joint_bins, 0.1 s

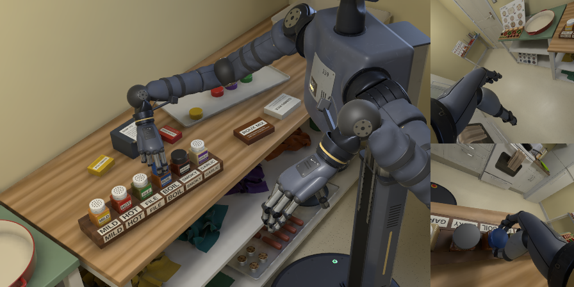R joints 41 33 -34 74 81 -86 -73, 550 -217 115, 0 0 -100, -2 100 0, 47, tips 15 15 124, 24 77 125, 6 77 125, -10 40 66, -21 39 59. L joints -21 80 65 121 89 -98 22, 373 440 463, 0 0 -100, -100 0 0, 96, tips 15 12 123, 21 -106 124, 4 -106 125, -13 -107 122, -28 -104 102. Torso joints 808. Base. Camera 692 1162 1238, -18 -77 -61, -96 28 -6

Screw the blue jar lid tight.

128 128 128 128 128 128 128 117 128 132 128 128 126 128 128 128 128 128 128 128 128 128 128 128 128 128 128 128 128 128 255 128 128 128 128 128 128 128 128 128 128 128 128 128 128 128 128 128 128 128
